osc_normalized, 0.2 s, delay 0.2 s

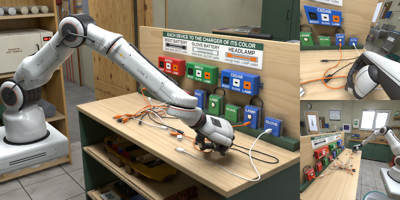R 576 -480 16, 24 38 -89, 87 -50 2, 0, tips 25 57 155, 26 74 158, 9 64 89, -15 61 80, -31 59 73. Base. Camera -276 -1300 570, 55 78 -30, 81 -58 -2

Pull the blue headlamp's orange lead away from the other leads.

[-0.015, -0.190, -0.006, -0.002, 0.004, -0.056, 0.99, -0.001, -0.006, 0.000, -0.001, 0.006, 0.003, 0.000, 0.000, 0.000, 0.000, 0.000, 0.000, 0.000, 0.000, 0.000, 0.000, 0.000, 0.000]
